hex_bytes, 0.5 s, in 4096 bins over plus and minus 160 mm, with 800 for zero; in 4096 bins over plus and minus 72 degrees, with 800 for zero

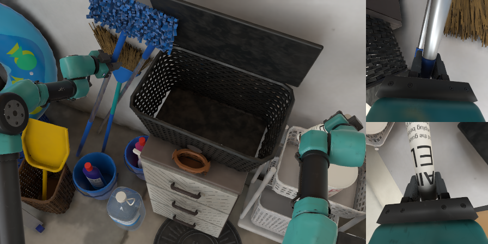R 462 878 488, 33 61 72, -67 -38 63, 34. L -254 1082 866, 64 54 55, -51 -23 83, 23. Camera 1227, 1 87 49, 100 -1 0

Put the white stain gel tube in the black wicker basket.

880A957518AA8DCAD0FC77FF7FF801800800800FFB
